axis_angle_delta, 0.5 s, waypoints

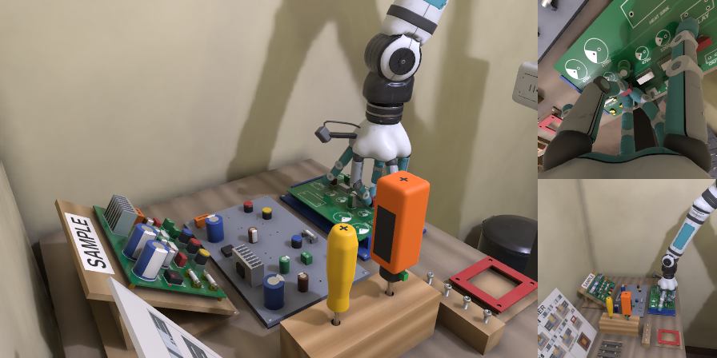R 486 -17 39, 4 0 -100, -94 -35 -4, 6, tips 0 -11 146, 95 -30 143, 7 9 147, -6 9 146, -100 -32 140. Base. Camera 790 605 420, -16 -88 -45, -98 19 -3

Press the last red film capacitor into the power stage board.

position: 0.0 0.0 -1.0; rotation: 0.13 0.89 0.43 0.1; gripper: 0.6; thumb: 0.0 2.2 -1.6; index: 0.5 -0.2 -0.4; middle: -1.3 -1.9 -1.6; ring: 1.2 -1.7 -1.4; little: 0.1 0.0 0.0
base: 0.0 0.0 0.0
